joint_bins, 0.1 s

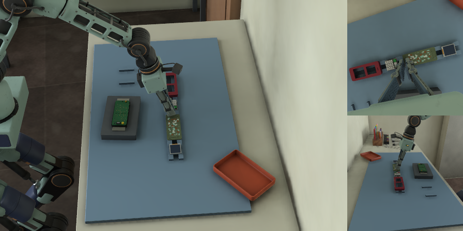R joints 17 25 15 100 -7 38 -2, 597 -39 54, 29 2 -96, 4 -100 0, 6. Torso joints 259. Camera 611 -1369 1319, 0 72 -70, 100 -2 -2

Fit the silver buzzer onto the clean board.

128 127 128 127 129 130 128 13 128
